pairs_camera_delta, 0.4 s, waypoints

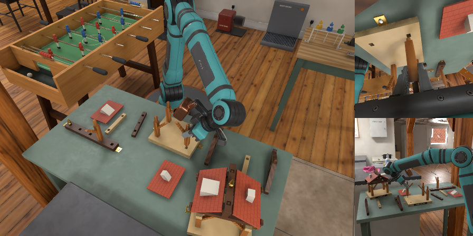R 36 57 936, -57 32 76, -47 63 -62, 17. Camera 825, 0 -70 -71

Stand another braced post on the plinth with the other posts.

position x=-2 y=+13 z=+13 rotation rx=-0.4 ry=+0.4 rz=+0.4 grip=-17
